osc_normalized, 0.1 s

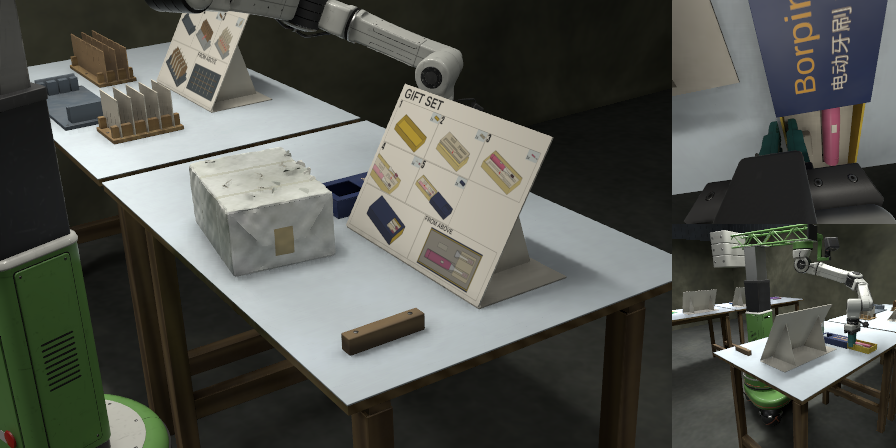R 760 -258 35, 2 0 -100, 30 96 1, 13. Base. Camera -795 -1451 781, 66 64 -40, 68 -73 -6

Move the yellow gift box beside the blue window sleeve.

[0.000, 0.000, 0.000, 0.000, 0.000, 0.000, 0.72, 0.000, 0.000, 0.000]
